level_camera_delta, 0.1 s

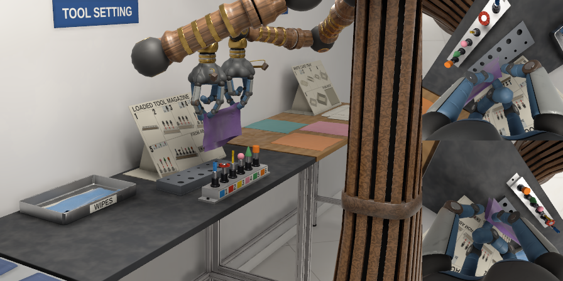R 96 401 2175, 0 100 0, -54 0 -84, 0, tips 0 -39 179, 11 0 178, 0 -26 113, -9 0 177. L -14 400 2003, 0 100 0, -54 0 -84, 0, tips 0 40 179, 9 -1 177, 0 26 113, -10 0 177. Base. Camera 648, 0 24 97, 100 0 0

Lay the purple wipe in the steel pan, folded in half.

R500500501500500500500i491500495m500500500r508500496 L500500501i492500496m500500500r509500495 B501562500
